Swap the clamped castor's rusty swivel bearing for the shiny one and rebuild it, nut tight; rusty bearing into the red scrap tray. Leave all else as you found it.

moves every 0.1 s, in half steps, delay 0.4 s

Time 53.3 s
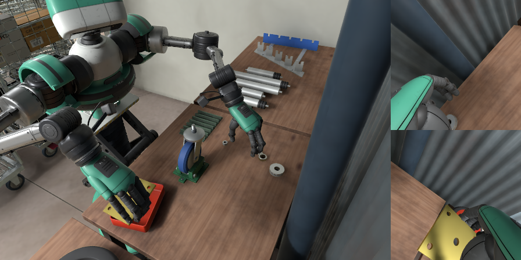C540 R457628344500600500586499449069t515504625i521591625m504586626r487593622l472588610e356608366 L535652409499600500430500572072t515497625i524410626m506410626r490460566l479461559e505614511

L569558519
L545562514e493518483
L523558506
L511542502
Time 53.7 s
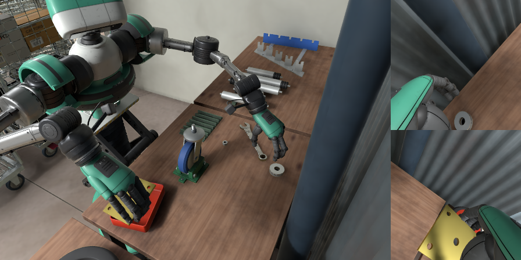C540 R457628344500600500586499449069t515504625i521591625m504586626r487593622l472588610e356608366 L552662414499600500430499572072t515497625i524410626m506410626r490460566l479461559e504618511

L502526502
hold
hold
hold
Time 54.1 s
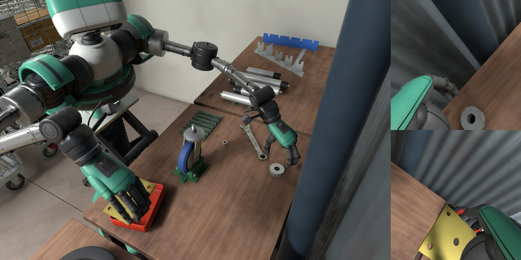C540 R457628344500600500586499449069t515504625i521591625m504586626r487593622l472588610e356608366 L563676417499600500430500572072t515497625i524410626m506410626r490460566l479461559e502623507

hold
hold
hold
hold
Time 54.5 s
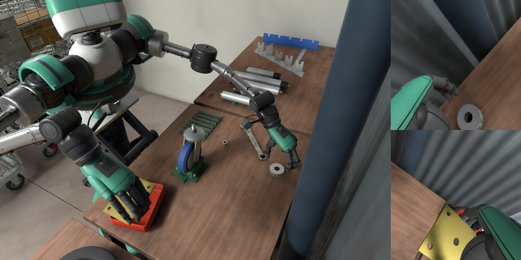C540 R457628344500600500586500449069t515504625i521591625m504586626r487593622l472588610e356608366 L563678417500600500430500571072t515497625i524410626m506410626r490460566l479461559e502624507

hold
L500508500
L500522500t501495500i499502500m500503499r500500499
L500534498t500499500i500501500m500501500r500499500
L500536498t500496500i500502500m500503500r500500499
L500532500t500501500i500501500m501500500r500500501
L500524500
L500514500t500501500i500499500m500499500
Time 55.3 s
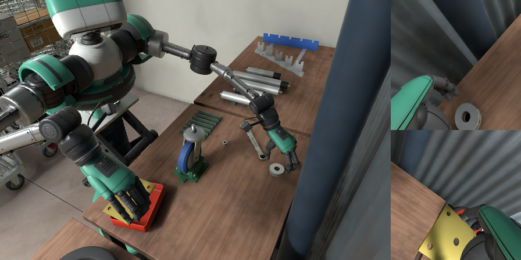C540 R457628344500600500586499449069t515504625i521591625m504586626r487593622l472588609e356608366 L563682417500600500430500572068t515495625i524411626m506412625r490460566l479461559e501625506

hold
hold
Lt500499500i500502500m500503501
Lt500496500i500504500m500505501
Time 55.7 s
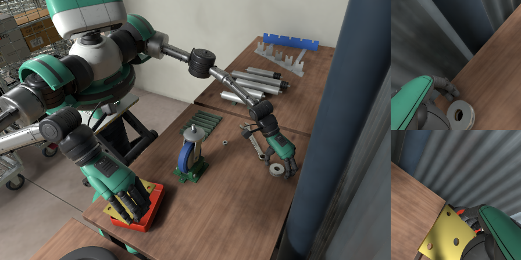C540 R456628344500600500586499449069t515504625i521591625m504586626r487593622l472589609e356608366 L564688417500600500430500572067t515495625i524412626m507413625r490460567l479461559e500628504

Li500504500m500505500
L499504504t500497500i500504500m500505500
Lt500497500i500504500m500505500
Lt500497500i500504500m500505500
Rt502524498i500485501m500499499l501502499 Lt500496500i500505500m500505500
